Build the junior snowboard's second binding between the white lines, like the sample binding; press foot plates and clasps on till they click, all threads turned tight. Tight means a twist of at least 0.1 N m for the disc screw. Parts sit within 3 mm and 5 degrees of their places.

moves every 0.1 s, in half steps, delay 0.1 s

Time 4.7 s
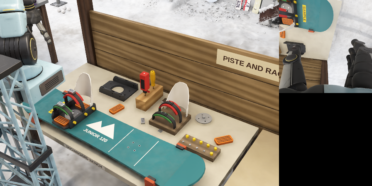C536 R338712690500600501414499552152t500408676i530590678m500590678r470590678e357554618

hold
R508498499
R521498496
R546494490
R569492485500502500500
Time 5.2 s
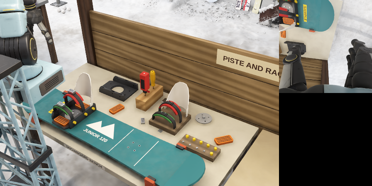C536 R341712689500600501414499552152t500408676i530590678m500590678r470590678e358554617

R597488479
R618486475500504500500
R632484473
R635482473500504500500
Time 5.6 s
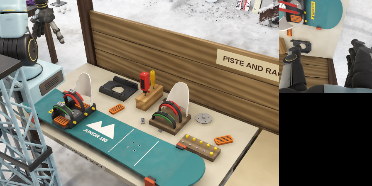C536 R358710686500600501415499553152t500408676i530590678m500590678r470590678e366551613

R635482473
R633484472498504499500
R635484473498504499500
R635484473498504499500
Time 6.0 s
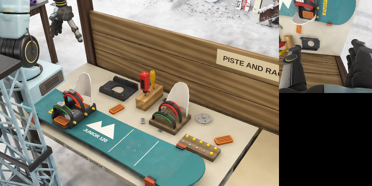C536 R389706680499600501417499555152t500408676i530590678m500590678r470590678e377549606

R635484473
R635484473498504499500e538502487
R635484473e539504489
R635486473500504500500e543506490
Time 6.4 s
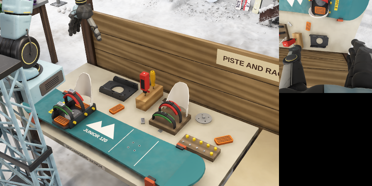C536 R413703675499600500418499557152t500408676i530590678m500590678r470590678e387548602

R636486471
R636484471500504497500
R635482473500504497500
R634484474
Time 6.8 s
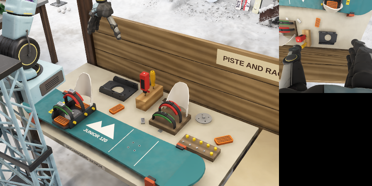C536 R444699669499600500419499559152t500408676i530590678m500590678r470590678e397550600

R635486473498504499500
R635486473
R624486474501504498500
R608486478
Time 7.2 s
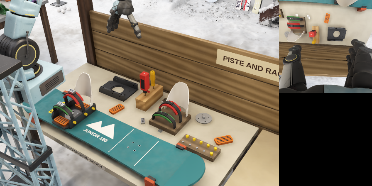C536 R472696664499600500420500560152t500408676i530590678m500590678r470590678e408554600

R585490482
R563492488498502499500
R536496493
R517496498
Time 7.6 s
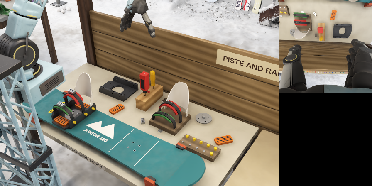C536 R488694660499600500421500562152t500408676i530590678m500590678r470590678e417558599

R506498499
hold
hold
hold
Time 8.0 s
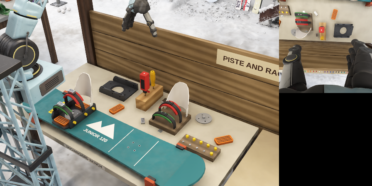C536 R489694660500600500421500562152t500408676i530590678m500590678r470590678e418558600

hold
B500500502
B500500507
B500500515
B499500523
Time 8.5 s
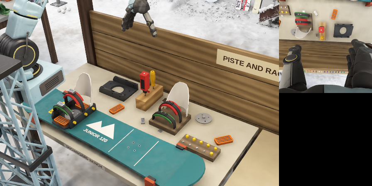C536 R489694660500600500421500561152t500408676i530590678m500590678r470590678e417558600

R496500502 B499500531
B499500538
B499500544
R499500502 B498500550
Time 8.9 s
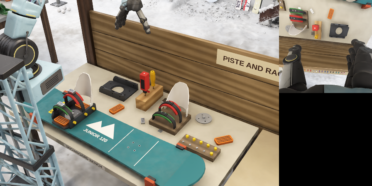C536 R478694671500600500416500555152t500408676i530590678m500590678r470590678e412558604

B498500557
B498500563
R499500502 B499500568
B498500572
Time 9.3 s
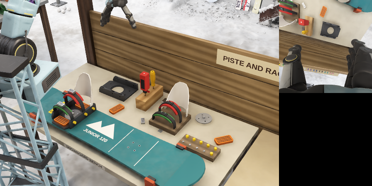C536 R456694688500600500409500541152t500408676i530590678m500590678r470590678e401558612

R499500502 B498500576
B498500579
B498500582
B498500583
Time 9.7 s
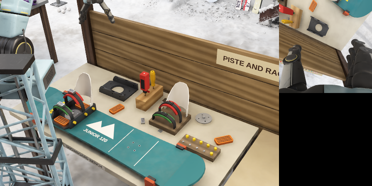C536 R427694703500600500403500523152t500408676i530590678m500590678r470590678e385558619

B498500584
B498500585
B497500585
B497500584
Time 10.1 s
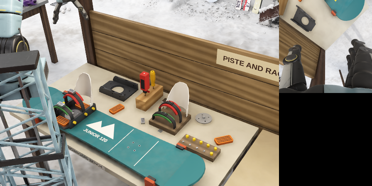C536 R381694715500600500400500497152t500408676i530590678m500590678r470590678e365558623

B498500581
B498500579
R500500500 B498500576
B498500572
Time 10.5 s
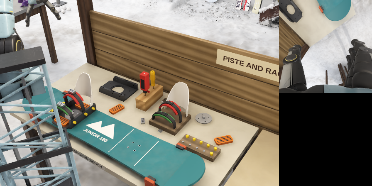C536 R340694715500600500403500474152t500408676i530590678m500590678r470590678e346558622

B498500567
B498500562
B498500557
R503500500 B499500551
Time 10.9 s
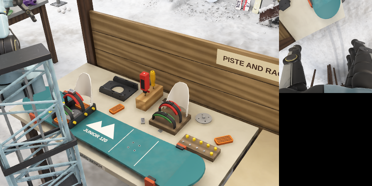C536 R306694708500600500410500456152t500408676i530590678m500590678r470590678e330558617

B499500544
B499500537
R502500501 B499500530
B499500523
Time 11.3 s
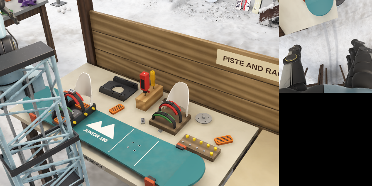C536 R284694699500600500417500445152t500408676i530590678m500590678r470590678e320558613

R502500501 B499500515
R503500502
B499500498
B496500490
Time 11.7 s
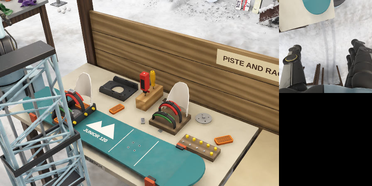C536 R277694696500600500420500441152t500408676i530590678m500590678r470590678e317558611

B492500481
B488500473
R506498499 B485501465
B481501457
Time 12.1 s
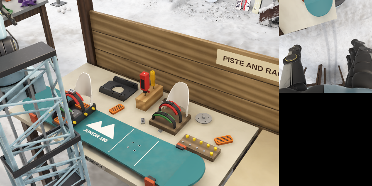C536 R287694697500600500417500444152t500408676i530590678m500590678r470590678e322558611

B478501449
B475501444
R503498500 B473502437
B470502432
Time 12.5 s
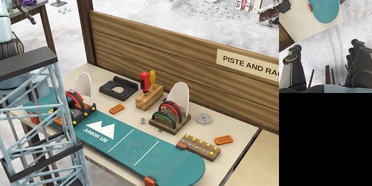C536 R315694699500600500410500456152t500408676i530590678m500590678r470590678e338558608

B468502427
B466502425
B465503420
R501500498 B465503418
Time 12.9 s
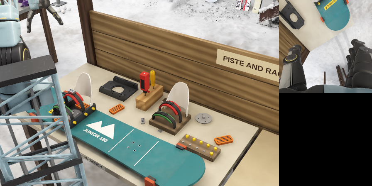C536 R357694694500600500403500475152t500408676i530590678m500590678r470590678e361558600

B464503417
B464503418
B464503418
B465503420
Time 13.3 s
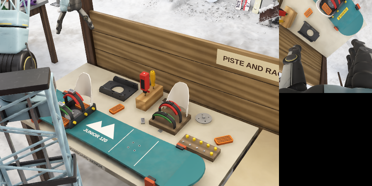C536 R404694678500600500400500499152t500408676i530590678m500590678r470590678e385558586

B466503423
B467503426
B469503430
B471502435
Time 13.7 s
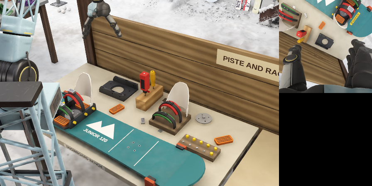C536 R443694652500600500402500521152t500408676i530590678m500590678r470590678e404558567

R499500502 B474502442
B477502448
B480502453
R499500502 B483501461
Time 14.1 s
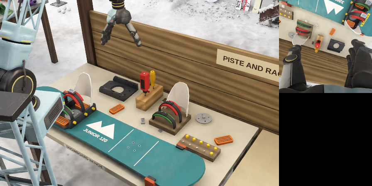C536 R468694627500600500407500538152t500408676i530590678m500590678r470590678e415558550

B487501469
R496500502 B491501477
B494501484
R498500503
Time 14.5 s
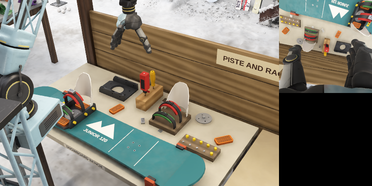C536 R479694613500600500411500546152t500408676i530590678m500590678r470590678e420558540

hold
hold
hold
hold
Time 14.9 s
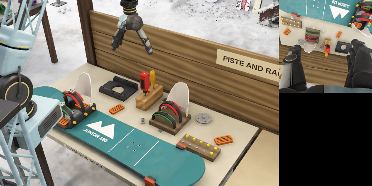C536 R480694611500600500412500547152t500408676i530590678m500590678r470590678e420558539

hold
hold
B500500500
R500502500
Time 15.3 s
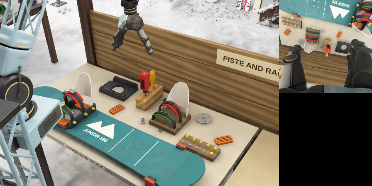C536 R480694611500600500412500547152t500408676i530590678m500590678r470590678e420558539

R500508500e500508500
R500518500e500518500
R500528500e498530499
R500536500e498538499
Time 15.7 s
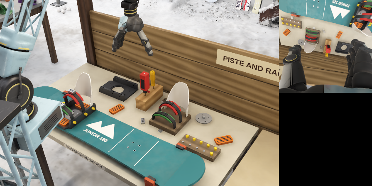C536 R480697611500600500412500547152t500408676i530590678m500590678r470590678e421560539

R500544500e500544500
R500552500e503546502
R500554500e503546502
R500550500e502546501
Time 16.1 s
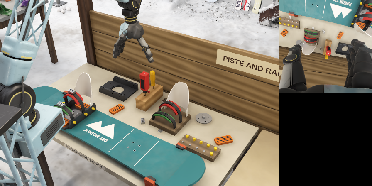C536 R480706611500600500412500547152t500408676i530590678m500590678r470590678e421568539

R500544500e500544500
R498542499e500544500
R500544500e500544500
R500542500e498544499
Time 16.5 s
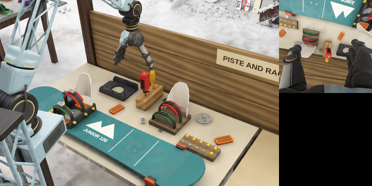C536 R480716611500600500412500547152t500408676i530590678m500590678r470590678e421578540

R500544500e500544500
R500542500e498542499
R500544500e500544500
R500542500e498544499
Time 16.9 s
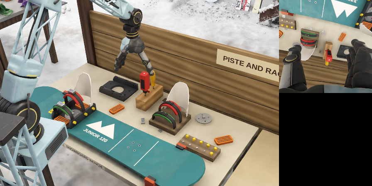C536 R480725611500600500412500547152t500408676i530590678m500590678r470590678e421587540

R500546500e500546500
R500546500e500546500
R500544500e500544500
R500544500e500542500
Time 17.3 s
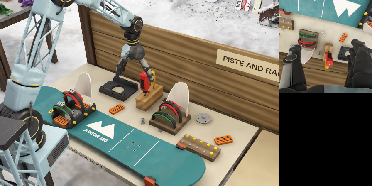C536 R480734611500600500412500547152t500408676i530590678m500590678r470590678e421596540

R500542497e500542500
R500544500e500544500
R500542500e498544499
R500544500e500544500
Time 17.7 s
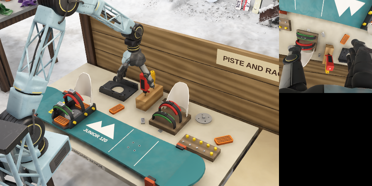C536 R480743611500600500412500547152t500408676i530590678m500590678r470590678e421605540

R500542500e500542500
R500540500e500542500
R500540500e498542499
R500544500e500544500
